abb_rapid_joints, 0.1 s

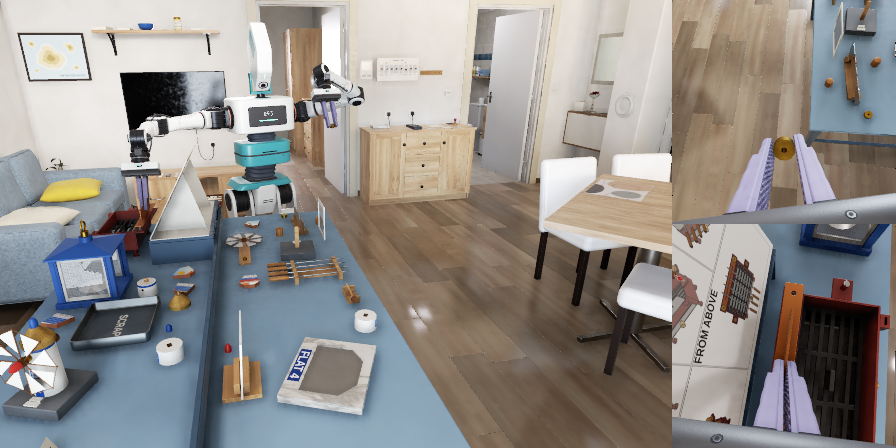R joints 89 72 -90 52 -90 69 -1, 521 -685 148, 32 -12 -94, -34 -94 0, 3. L joints 110 45 -72 112 -88 101 60, 470 173 380, 45 -6 -89, -14 -99 0, 26. Torso joints 394. Base. Camera 2221 -906 640, -80 50 -34, 53 85 -1
T_ROB_R: MoveAbsJ [88.9,72.1,-89.9,51.5,-89.6,69.1,-0.7], vmax, fine, tool0;
T_ROB_R: g_MoveTo 2.9;
T_ROB_L: MoveAbsJ [110.2,45.3,-72.1,112.3,-88.0,100.7,59.5], vmax, fine, tool0;
T_ROB_L: g_MoveTo 26.0;
Set_torso [394.1];
Set_base [0.0,0.0,0.0];

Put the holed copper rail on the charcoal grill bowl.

T_ROB_R: MoveAbsJ [88.7,72.1,-89.9,51.7,-89.6,68.9,-0.6], vmax, fine, tool0;
T_ROB_R: g_MoveTo 0.0;
T_ROB_L: MoveAbsJ [110.2,45.4,-72.0,112.4,-88.0,100.7,59.5], vmax, fine, tool0;
T_ROB_L: g_MoveTo 0.0;
